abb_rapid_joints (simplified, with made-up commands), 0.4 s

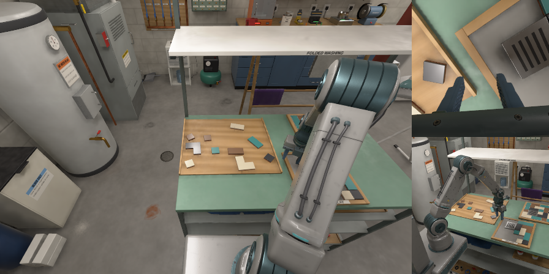R joints 23 34 -5 110 6 34 -7, 496 -228 66, 5 -2 -100, -43 -90 0, 48. Torso joints 545. Base. Camera 4 151 717, 69 1 -72, 2 -100 0
MoveAbsJ [23.5,34.0,-5.5,109.9,6.1,33.5,-7.5], v10, fine, tool0;
g_MoveTo 47.8;
Set_torso [544.6];
Set_base [0.0,0.0,0.0];

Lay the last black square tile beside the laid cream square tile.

MoveAbsJ [11.1,36.1,-9.8,107.5,9.2,36.8,13.2], v200, fine, tool0;
Set_base [0.2,0.0,0.0];
